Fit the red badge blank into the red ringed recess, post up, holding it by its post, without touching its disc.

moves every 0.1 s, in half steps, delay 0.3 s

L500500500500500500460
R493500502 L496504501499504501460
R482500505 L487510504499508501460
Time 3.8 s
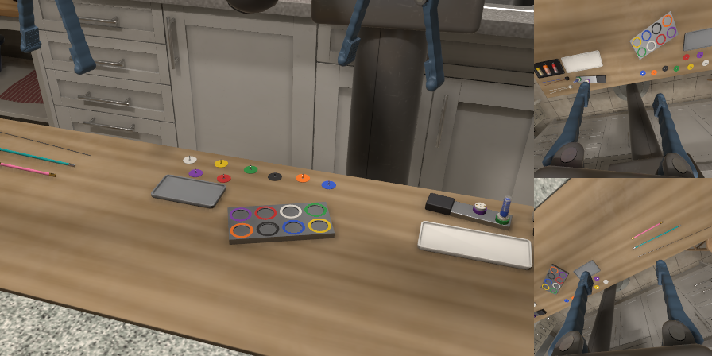C534 R418594467500600500421500561124e495560459 L543591445500600500421500561124e626521440

R461500509 L470520508499514504500
R439500514e445486508 L454532514497520506460
R415500518e422480514 L432544518494524509460
R394500523e401482522 L416552524494526509460
R386500526 L403556529494526509460
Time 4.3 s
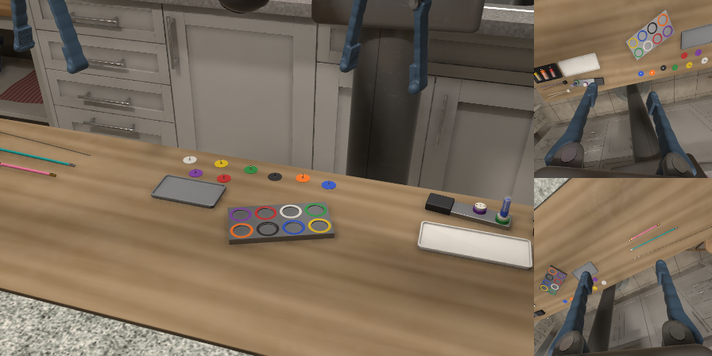C534 R412594469500600500421500561124e489559460 L538594446498600499425499567084e622523439

R389502526 L399556530496526510460
R407500521 L397556532495526511500
R425500517 L396552530495526511500
R448500511 L396552530495526511460
R466500506 L396552530495528511463
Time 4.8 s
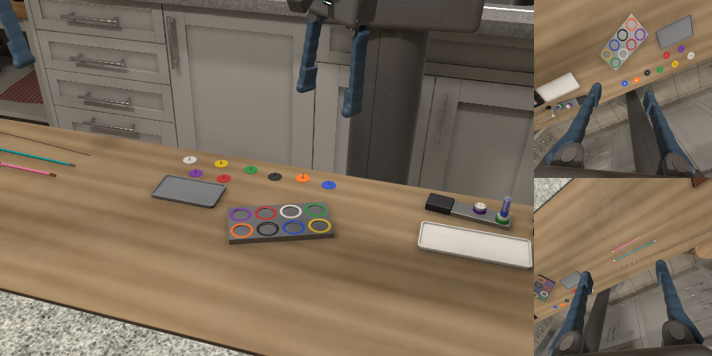C534 R387594474501600501421500561124e466556466 L515608453491599496442497582052e604530438

R483500503 L396556530495528511500
L399560530493526510500
L403566529493526510500
L410574527495526511500e431564522
R500500500 L424580521495526511500e447570518
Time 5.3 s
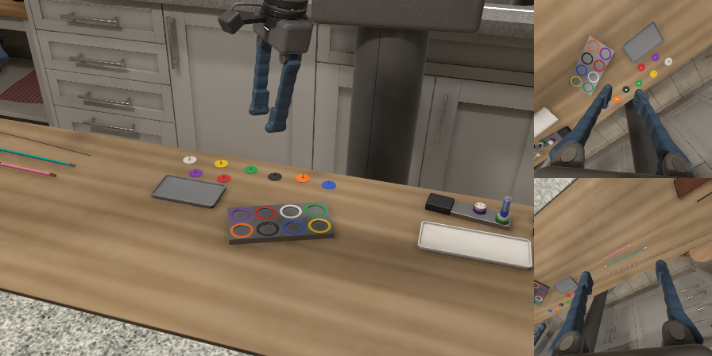C534 R381594476500600500421500561124e459556470 L494619459484599495459497591026e584539442

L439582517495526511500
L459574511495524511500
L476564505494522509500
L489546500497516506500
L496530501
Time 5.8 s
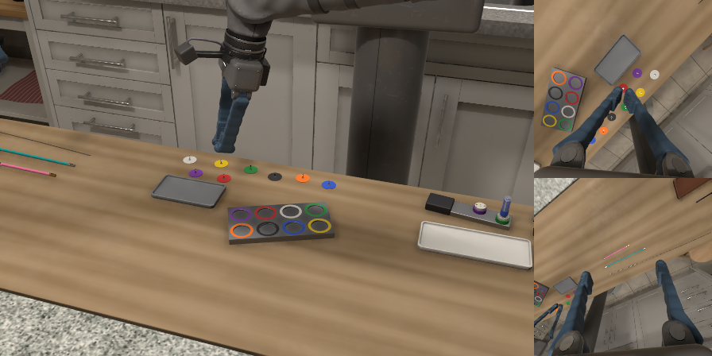C534 R381594476500600500421500561124e459557470 L478636464476597496478499598004e572553446

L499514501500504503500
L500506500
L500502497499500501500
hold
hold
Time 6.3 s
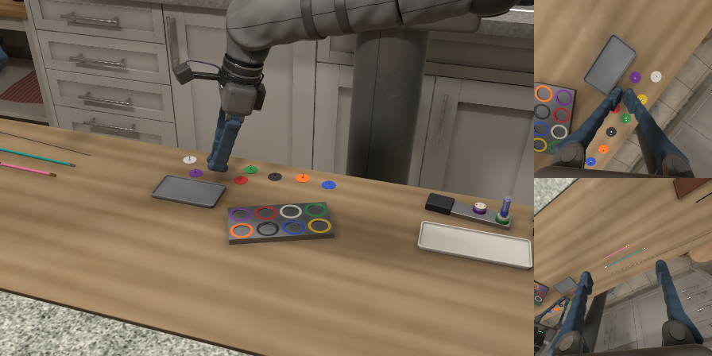C534 R381594476500600500421500561124e459557470 L477643465473596496485500599004e572557446

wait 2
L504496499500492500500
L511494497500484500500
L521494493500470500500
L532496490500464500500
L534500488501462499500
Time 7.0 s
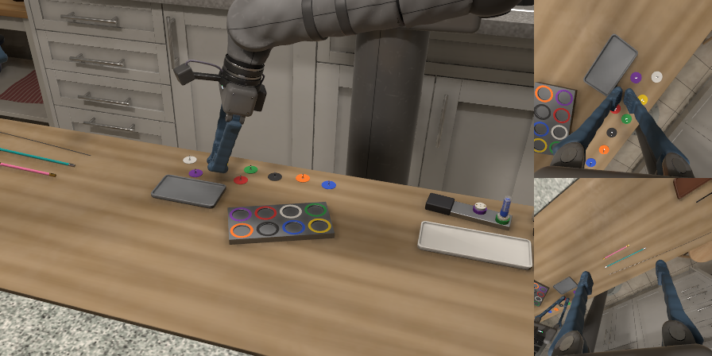C534 R381594476500600500421500561124e459557470 L477643464473596495483500598004e572557446

L531502488501468499500
L520504494500478500500
L511504497
L504504499500496500500
L501502499
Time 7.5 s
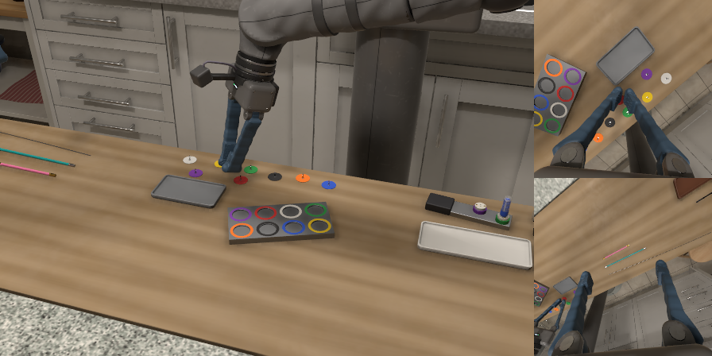C534 R381594476500600500421500561124e459557470 L483642462475596489459500591004e576555444

hold
hold
hold
hold
hold
L500504500
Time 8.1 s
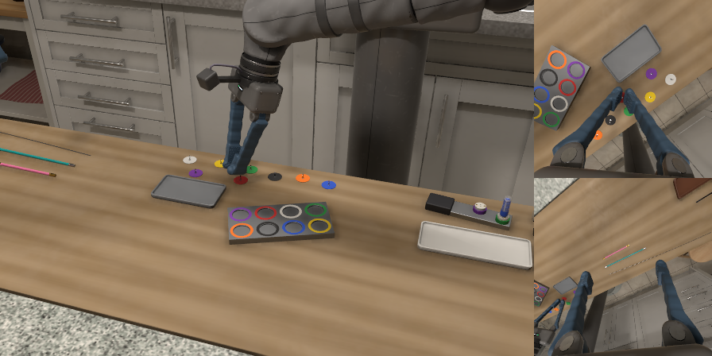C534 R381594476500600500421500561124e459557470 L484643462475596488456500590004e576555444

L500510500
L500516500
L501520501
L501518501
L500514500e499516501
L499510499
hold
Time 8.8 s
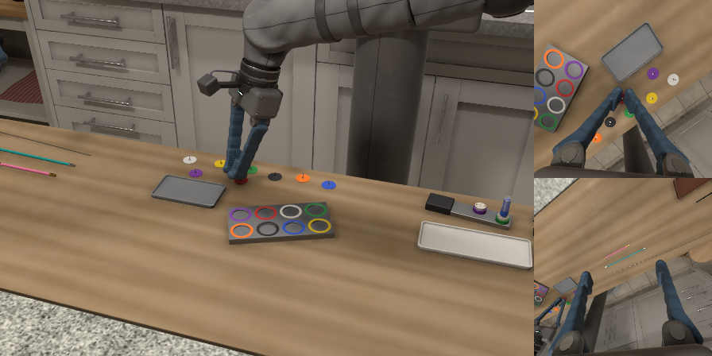C534 R381594476500600500421500561124e459557470 L485646462475596488456500590004e576557444

hold
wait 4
L501500501500500500495
hold
hold
hold
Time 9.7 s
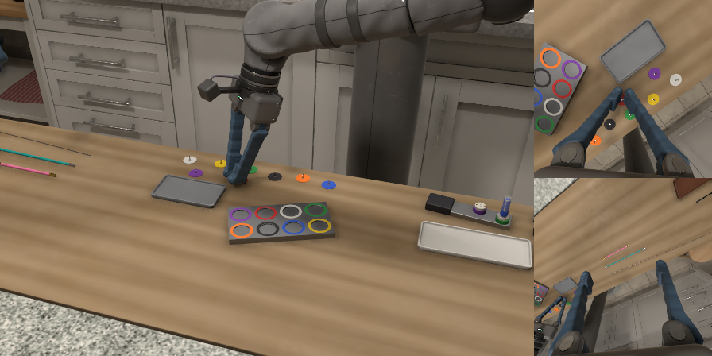C534 R381594476500600500421500561124e459557470 L485647462475596488456500590004e576559444

hold
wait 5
L500496500
L500488500
L503474491
L508464477
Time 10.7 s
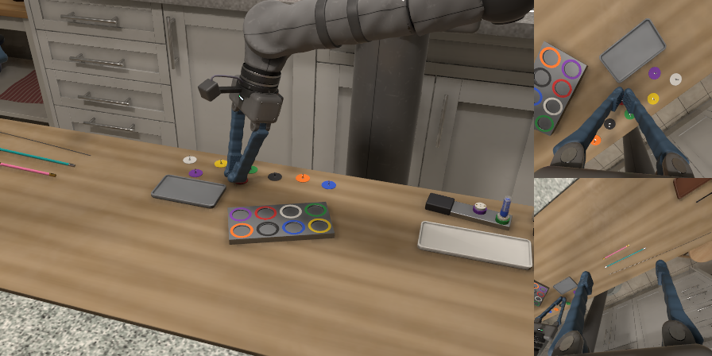C534 R381594476500600500421500561124e459557470 L485647462475596488456500590000e576559444

L518460453
L530466429
L537478410
L539490405
L537500413
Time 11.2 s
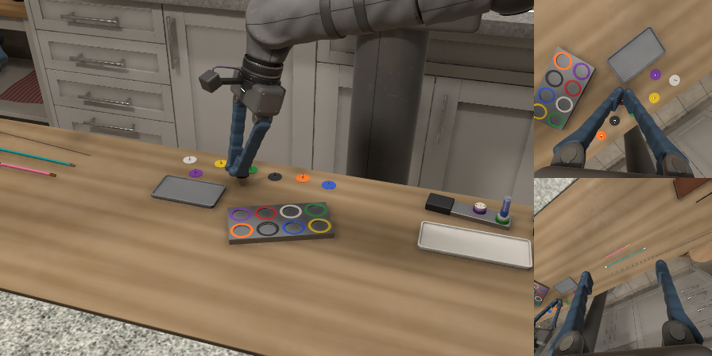C534 R381594476500600500421500561124e459557470 L487641457475596488456500590000e581554441

L530506429
L522510449
L512512470
L505508486e506512497
L501504496
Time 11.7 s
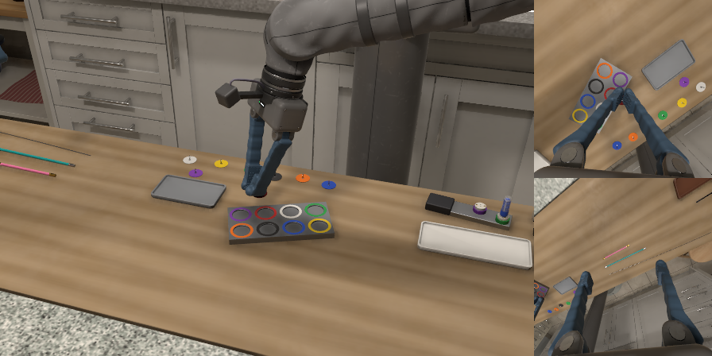C534 R381594476500600500421500561124e459557470 L494639438475596488456499590000e591553437

hold
hold
hold
hold
hold
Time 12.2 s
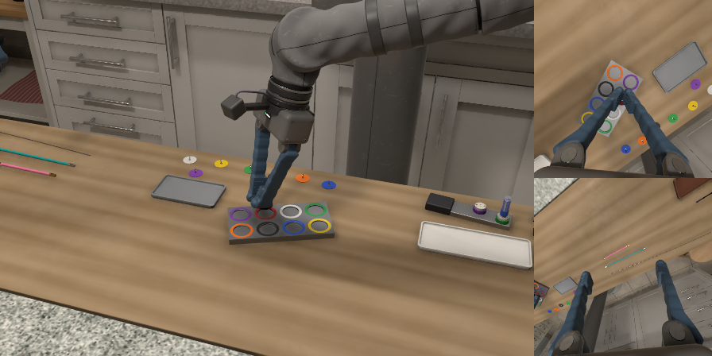C534 R381594476500600500421500561124e459557470 L496641436475596488456500590000e592555437

hold
L500504500
L500510500
L501516501
L501516501
L501514501
L500512500
L500510500
L500508500
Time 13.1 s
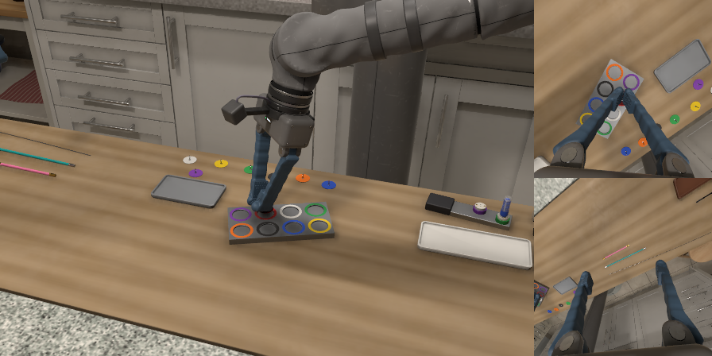C534 R381594476500600500421500561124e459557470 L496644436475596488456500590000e591557437

hold
L500504500
hold
hold
hold
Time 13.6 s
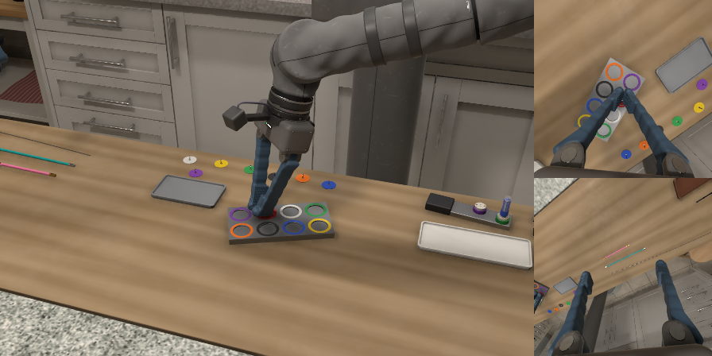C534 R381594476500600500421500561124e459557470 L496645436475596488456500590000e591558437

L500500500
L500498500500500500510
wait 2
L500500500500500500505
hold
L500498500
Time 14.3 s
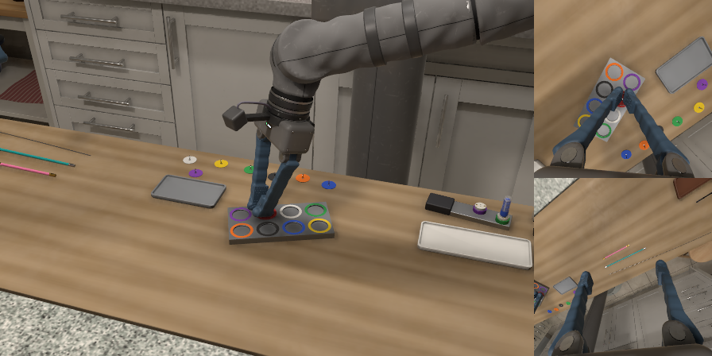C534 R381594476500600500421500561124e459557470 L496645436475596488456500590016e591557437

L500496500
L500488500
L500482500
L499468499
L500456500500500500534
L500438500
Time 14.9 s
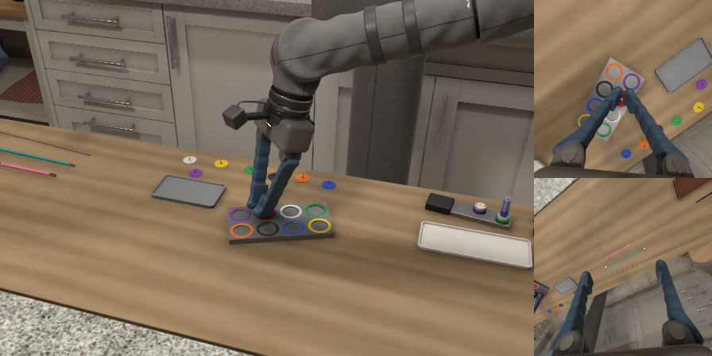C534 R381594476500600500421500561124e459557470 L496644436475596488456500590006e592556437

L500426500
L500428500
L500440500
L500462500
L500478500
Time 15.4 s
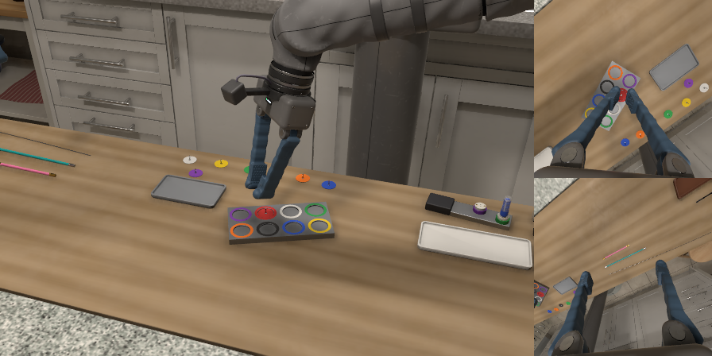C534 R381594476500600500421500561124e459557470 L496632436475596488456500590037e593548437

hold
L500496500
hold
hold
hold
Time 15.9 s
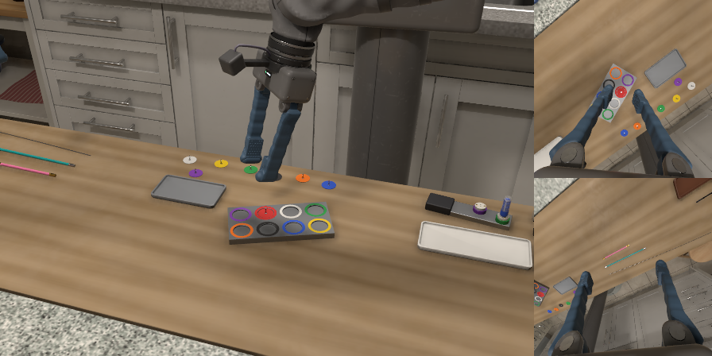C534 R381594476500600500421500561124e459557470 L496625436475596488456500590040e593544437

L500500500
hold
hold
hold
hold
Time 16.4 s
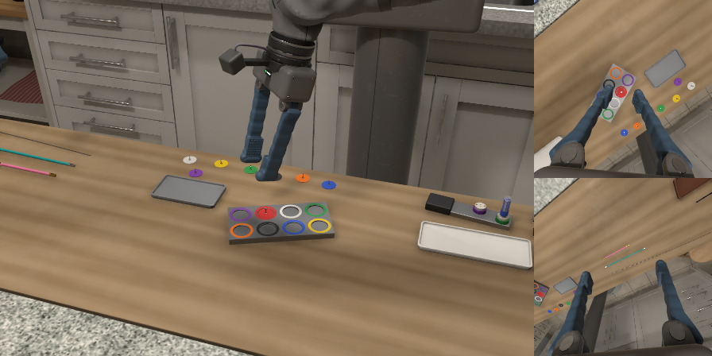C534 R381594476500600500421500561124e459557470 L496625436475596488456500590040e593544437

hold
hold
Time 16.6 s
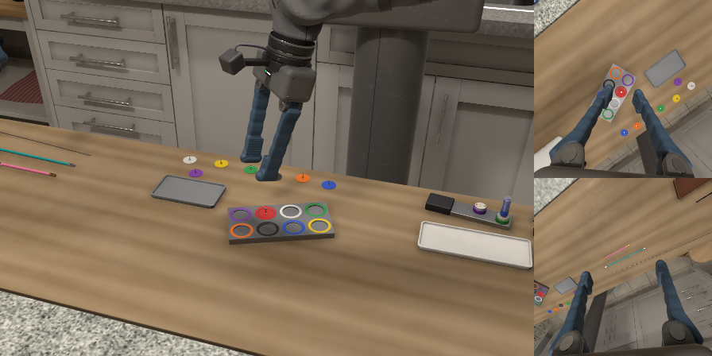C534 R381594476500600500421500561124e459557470 L496625436475596488456500590040e593544437

hold
hold
hold
hold
hold
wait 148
done
